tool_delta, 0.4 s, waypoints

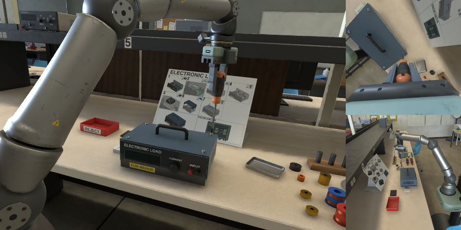R 145 124 710, 0 100 0, 78 0 63, 31. Base. Camera 388, 2 30 95, 100 -6 0

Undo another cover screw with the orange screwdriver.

R498502499500500610490 B500500500
